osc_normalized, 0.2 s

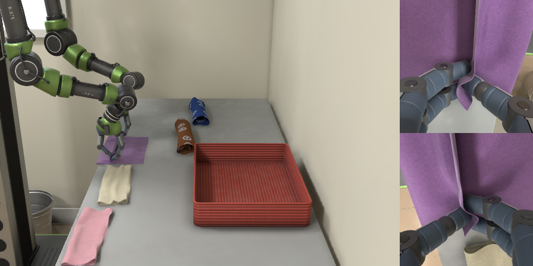R 353 -113 824, 4 0 -100, 100 -2 4, 0, tips 0 -3 141, 12 5 144, -12 8 144. L 353 99 825, 4 0 -100, -100 2 -4, 0, tips 0 2 144, 12 -4 147, -12 -4 146. Base. Camera 671 -1801 1587, 0 93 -37, 100 0 0

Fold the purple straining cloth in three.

[0.022, 0.000, -0.002, 0.000, 0.000, 0.000, 1.00, 0.000, -0.035, 0.026, 0.000, 0.031, 0.018, 0.000, 0.029, 0.019, 0.019, -0.001, -0.002, 0.000, 0.000, 0.000, 1.00, 0.000, 0.094, 0.059, 0.000, -0.082, 0.044, 0.000, -0.078, 0.040, 0.000, 0.000, 0.000]
